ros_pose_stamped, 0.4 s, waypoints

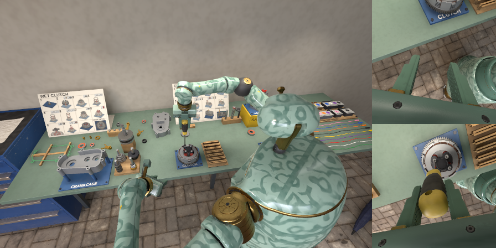R 513 12 266, 2 0 -100, -68 -73 -1, 32. L 404 274 174, 22 -63 -74, -94 -34 1, 42. Base. Camera 34 467 865, 54 -52 -67, -70 -71 -1
right_pose: {position: {x: 0.5131, y: 0.0125, z: 0.2664}, orientation: {x: -0.930, y: 0.367, z: -0.009, w: 0.001}}
right_gripper: {position: 0.0321}
left_pose: {position: {x: 0.4036, y: 0.2742, z: 0.1741}, orientation: {x: 0.764, y: -0.535, z: 0.293, w: 0.209}}
left_gripper: {position: 0.0423}
base: {forward: 0.0000, left: 0.0000, turn_left: 0.000}

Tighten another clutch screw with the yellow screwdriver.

right_pose: {position: {x: 0.5135, y: 0.0126, z: 0.2587}, orientation: {x: -0.761, y: 0.649, z: -0.010, w: 0.004}}
right_gripper: {position: 0.0224}
left_pose: {position: {x: 0.4035, y: 0.2741, z: 0.1745}, orientation: {x: 0.764, y: -0.535, z: 0.294, w: 0.209}}
base: {forward: -0.0001, left: -0.0001, turn_left: 0.000}
